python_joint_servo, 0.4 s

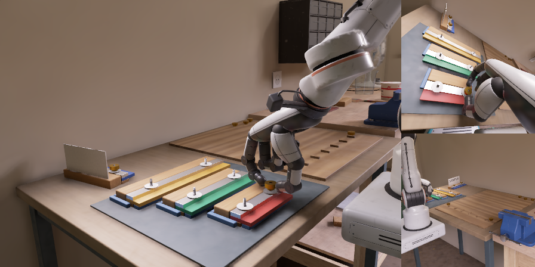R joints -74 -9 137 -64 74 98, 302 292 36, 0 0 -100, 94 -35 0, 13, tips 19 41 155, 30 89 156, 9 63 99, -14 59 88, -30 57 79. Torso joints 435. Camera -38 858 317, 67 -71 -24, -73 -68 -4
arm.servo_j([-1.294, -0.158, 2.397, -1.117, 1.293, 1.712])
arm.gripper.move(0.013)
arm.move_thumb(0.019, 0.041, 0.155)
arm.move_index(0.030, 0.089, 0.156)
arm.move_middle(0.009, 0.063, 0.099)
arm.move_ring(-0.014, 0.059, 0.088)
arm.move_little(-0.030, 0.057, 0.079)
torso.move(0.435)

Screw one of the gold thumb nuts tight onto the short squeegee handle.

arm.gripper.move(0.000)
arm.move_thumb(0.012, 0.053, 0.153)
arm.move_index(0.037, 0.077, 0.155)
arm.move_ring(-0.014, 0.059, 0.087)
